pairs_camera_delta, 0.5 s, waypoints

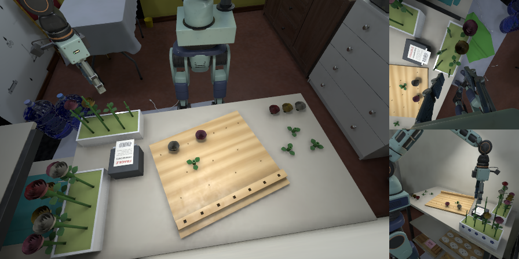R -368 -172 671, 4 53 85, -70 -58 40, 61. Base. Camera 1524, -5 -53 -85

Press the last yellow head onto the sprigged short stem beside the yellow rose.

position x=+63 y=-56 z=-81 rotation rx=+0.3 ry=+0.8 rz=+1.5 grip=+1 | base forward=+0 left=+0 turn_left=+0.0
